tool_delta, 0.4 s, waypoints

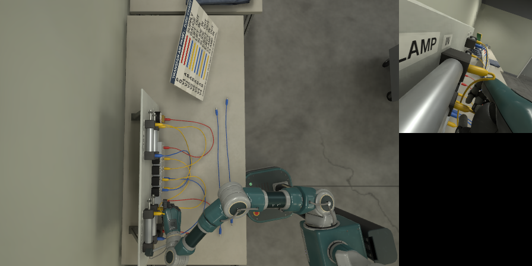R -163 1095 -249, -35 90 26, 8 -25 97, 12, tips 17 28 107, 18 66 108, 7 43 74, -10 40 65, -22 39 59. Camera 1320, 0 100 7, 100 0 0

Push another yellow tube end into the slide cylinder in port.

R466506477501500500501t500500500i500500500m500501499r500500500l501500499
